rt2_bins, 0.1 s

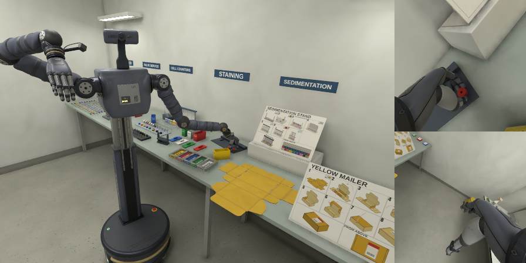R 425 -331 600, 0 0 -100, 100 0 0, 96, tips 15 -12 123, 21 106 124, 4 106 125, -13 107 122, -28 104 102. L 258 761 23, 0 0 -100, -17 -99 0, 19, tips 15 -30 124, 24 -64 126, 7 -64 125, -10 -40 60, -21 -40 54. Base. Camera 1377 -413 777, -76 55 -36, 58 82 2

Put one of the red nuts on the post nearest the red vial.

0 128 128 128 128 128 128 0 128 128 128 128 128 128 128 128 128 128 128 128 128 128 128 127 128 134 128 128 128 245 128 128 128 128 129 127 128 128 128 128 127 127 128 127 127 128 128 128
